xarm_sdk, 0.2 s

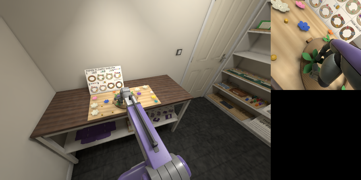R 676 38 60, -10 4 -99, 98 16 -10, 0, tips 17 35 105, 19 60 104, 7 33 79, -8 30 71, -18 31 64. Base. Camera 35 138 735, 72 -30 -62, -38 -92 0
arm.set_servo_cartesian([675.6, 37.9, 60.0, -174.5, -3.1, 99.2])
arm.set_gripper_position(0)
arm.move_thumb(17.4, 35.3, 104.8)
arm.move_index(18.6, 60.1, 103.9)
arm.move_middle(6.7, 33.4, 78.6)
arm.move_ring(-7.9, 30.0, 70.8)
arm.move_little(-17.5, 30.8, 63.8)
base.move(0.0, 0.0, 0.0)

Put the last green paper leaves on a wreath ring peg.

arm.set_servo_cartesian([675.3, 38.8, 41.1, -174.5, -3.1, 99.2])
arm.set_gripper_position(127)
arm.move_thumb(15.4, 21.3, 106.8)
arm.move_index(16.6, 76.1, 104.9)
arm.move_middle(6.7, 35.4, 85.6)
arm.move_ring(-8.9, 30.1, 75.9)
arm.move_little(-17.5, 31.8, 69.8)
base.move(-0.1, -0.1, 0.0)
